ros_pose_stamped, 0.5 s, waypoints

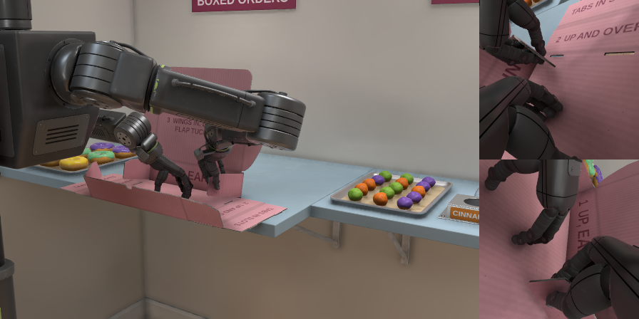R 495 -125 897, 24 -10 -97, 37 93 0, 0, tips 10 31 104, 18 41 105, 2 41 104, -11 42 102, -23 42 91. L 424 -45 866, -3 3 -100, -82 57 4, 60, tips 13 -3 105, 17 -75 106, 3 -75 105, -10 -76 102, -23 -78 91. Base. Camera -574 -911 1262, 81 54 -22, 55 -83 0
right_pose: {position: {x: 0.4948, y: -0.1255, z: 0.8966}, orientation: {x: 0.189, y: 0.973, z: -0.026, w: 0.127}}
right_gripper: {position: 0.0000}
right_thumb: {thumb_x: 0.0102, thumb_y: 0.0314, thumb_z: 0.1038}
right_index: {index_x: 0.0177, index_y: 0.0406, index_z: 0.1049}
right_middle: {middle_x: 0.0016, middle_y: 0.0412, middle_z: 0.1041}
right_ring: {ring_x: -0.0110, ring_y: 0.0418, ring_z: 0.1016}
right_little: {little_x: -0.0227, little_y: 0.0418, little_z: 0.0913}
left_pose: {position: {x: 0.4242, y: -0.0453, z: 0.8664}, orientation: {x: 0.462, y: -0.887, z: -0.021, w: 0.007}}
left_gripper: {position: 0.0598}
left_thumb: {thumb_x: 0.0127, thumb_y: -0.0027, thumb_z: 0.1047}
left_index: {index_x: 0.0174, index_y: -0.0752, index_z: 0.1055}
left_middle: {middle_x: 0.0034, middle_y: -0.0751, middle_z: 0.1052}
left_ring: {ring_x: -0.0105, ring_y: -0.0760, ring_z: 0.1022}
left_little: {little_x: -0.0228, little_y: -0.0776, little_z: 0.0908}
base: {forward: 0.0000, left: 0.0000, turn_left: 0.000}

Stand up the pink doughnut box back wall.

right_pose: {position: {x: 0.4913, y: -0.1244, z: 0.8722}, orientation: {x: 0.224, y: 0.967, z: -0.028, w: 0.120}}
right_thumb: {thumb_x: 0.0220, thumb_y: 0.0673, thumb_z: 0.0818}
right_index: {index_x: 0.0149, index_y: 0.0189, index_z: 0.0921}
right_middle: {middle_x: 0.0041, middle_y: 0.0336, middle_z: 0.0994}
right_ring: {ring_x: -0.0103, ring_y: 0.0388, ring_z: 0.1003}
right_little: {little_x: -0.0248, little_y: 0.0394, little_z: 0.0912}
left_pose: {position: {x: 0.4224, y: -0.0275, z: 0.9033}, orientation: {x: 0.459, y: -0.888, z: -0.032, w: 0.016}}
left_gripper: {position: 0.0670}
left_thumb: {thumb_x: 0.0127, thumb_y: -0.0030, thumb_z: 0.1043}
left_index: {index_x: 0.0177, index_y: -0.0736, index_z: 0.1060}
left_middle: {middle_x: 0.0018, middle_y: -0.0902, middle_z: 0.1064}
left_ring: {ring_x: -0.0104, ring_y: -0.0762, ring_z: 0.1022}
left_little: {little_x: -0.0227, little_y: -0.0777, little_z: 0.0908}
base: {forward: 0.0001, left: 0.0001, turn_left: 0.000}
